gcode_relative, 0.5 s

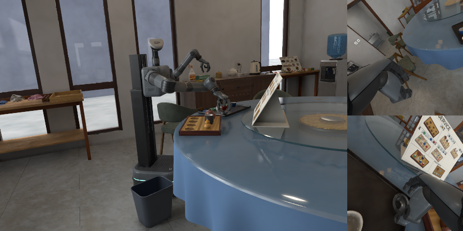R 632 -205 813, 0 -1 -100, 89 -45 0, 68, tips 16 4 124, 27 89 125, 6 89 124, -13 40 67. L 375 554 1046, -1 0 -100, -99 -11 1, 22, tips 17 -28 123, 25 -66 125, 6 -66 124, -13 -40 67. Base. Camera 820 -2041 1212, -29 93 -23, 96 29 -7

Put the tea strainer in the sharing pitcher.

T1 G91 G1 X0.3 Y0.3 Z-15.2 A0.0 B0.0 C0.0 S55.6
T1 M100 (thumb) 0.0 7.2 0.0
T1 M100 (index) 0.4 -6.3 0.0
T1 M100 (middle) 0.0 -6.2 0.0
T2 G91 G1 X0.0 Y0.0 Z0.0 A0.0 B0.0 C0.0 S22.5
